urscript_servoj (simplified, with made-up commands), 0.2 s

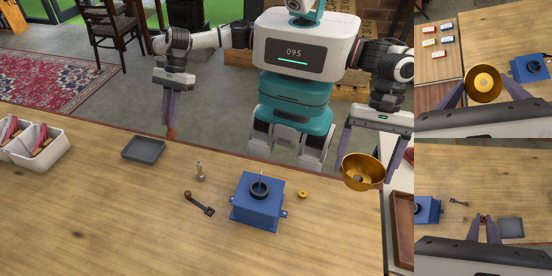R joints 84 56 -58 111 -105 100 50, 519 -277 1120, 45 0 -90, -1 -100 0, 16. L joints 116 65 -94 121 -92 90 62, 465 291 1120, 42 5 -91, 12 -99 0, 102. Torso joints 402. Base. Camera 1032 211 1695, -60 -40 -69, -50 86 -7
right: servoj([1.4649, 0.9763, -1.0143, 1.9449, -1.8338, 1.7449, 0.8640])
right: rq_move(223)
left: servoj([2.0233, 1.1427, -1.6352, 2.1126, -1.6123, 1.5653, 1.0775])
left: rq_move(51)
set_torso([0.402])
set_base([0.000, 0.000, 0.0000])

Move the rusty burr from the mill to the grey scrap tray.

right: servoj([1.4391, 1.0788, -0.9986, 1.9338, -1.8437, 1.7360, 0.8438])
right: rq_move(255)
left: servoj([2.0237, 1.1426, -1.6350, 2.1129, -1.6125, 1.5666, 1.0779])
left: rq_move(71)
